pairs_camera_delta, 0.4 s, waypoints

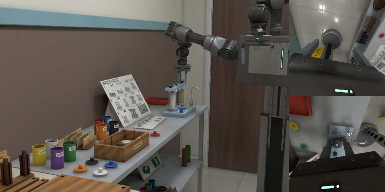R 271 -107 2525, 0 98 17, 100 1 -6, 36. L 512 -156 1601, 0 99 17, -90 -7 44, 110. Base. Camera 528, 0 -99 -17

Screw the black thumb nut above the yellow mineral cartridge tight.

R: position x=+0 y=+1 z=+0 rotation rx=+0.0 ry=+0.3 rz=+0.0 grip=-8 | L: position x=+0 y=+1 z=+0 rotation rx=+0.2 ry=+0.3 rz=+0.1 | base forward=+0 left=+0 turn_left=+0.0
